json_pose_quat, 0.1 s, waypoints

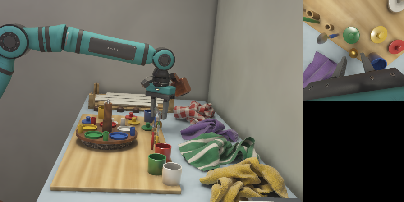R 853 93 62, 0 0 -100, -82 57 0, 42. Camera 797 -1296 428, 2 98 -22, 100 0 7
{"arm": {"position": [0.853, 0.093, 0.062], "rotation": [0.001, -0.461, 0.887, 0.000], "gripper": 0.042}}

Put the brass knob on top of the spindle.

{"arm": {"position": [0.853, 0.093, 0.028], "rotation": [0.002, -0.460, 0.888, 0.000]}}
